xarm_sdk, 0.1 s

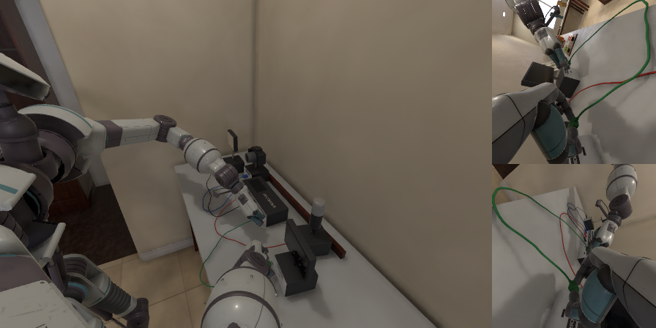R 615 -159 74, 59 -1 -80, 8 100 5, 6, tips 25 38 133, 27 74 135, 9 56 78. L 679 63 72, 59 -4 -81, -1 100 -5, 6, tips 23 -39 132, 27 -75 135, 9 -56 78. Base. Camera 362 -608 805, 30 81 -51, 94 -35 -1
right.set_servo_cartesian([614.9, -158.9, 74.3, 176.5, 36.2, 173.3])
right.set_gripper_position(46)
right.move_thumb(24.9, 38.5, 133.3)
right.move_index(26.6, 74.5, 135.4)
right.move_middle(8.9, 56.2, 78.3)
left.set_servo_cartesian([678.5, 62.7, 72.4, -176.5, 35.8, -177.4])
left.set_gripper_position(46)
left.move_thumb(23.1, -38.7, 132.3)
left.move_index(27.0, -74.7, 135.1)
left.move_middle(8.9, -56.4, 78.2)
base.move(0.0, 0.0, 0.0)

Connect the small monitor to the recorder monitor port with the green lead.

right.set_servo_cartesian([616.2, -166.0, 66.2, 176.0, 36.0, 172.5])
right.set_gripper_position(0)
right.move_thumb(26.1, 47.2, 129.9)
right.move_index(28.1, 65.7, 131.3)
right.move_middle(8.9, 56.2, 78.5)
left.set_servo_cartesian([678.9, 70.4, 64.4, -174.3, 35.4, -175.6])
left.set_gripper_position(0)
left.move_thumb(24.5, -46.0, 129.3)
left.move_index(27.5, -66.8, 131.4)
left.move_middle(9.0, -56.6, 77.9)
base.move(-0.1, 0.0, 0.0)
